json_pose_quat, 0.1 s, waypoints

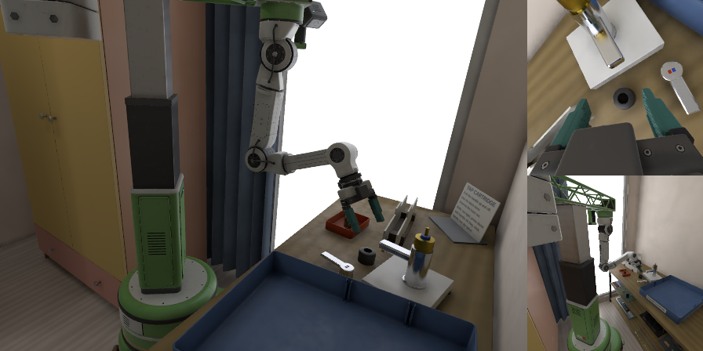R 577 -335 132, 34 -44 -83, -93 -28 -23, 78. Base. Camera 129 -1162 582, 14 93 -34, 99 -13 5
{"arm": {"position": [0.577, -0.335, 0.132], "rotation": [0.071, 0.749, -0.596, 0.282], "gripper": 0.078}, "base": [0.000, 0.000, 0.000]}

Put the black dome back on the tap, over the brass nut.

{"arm": {"position": [0.565, -0.308, 0.087], "rotation": [0.143, 0.843, -0.418, 0.307]}}
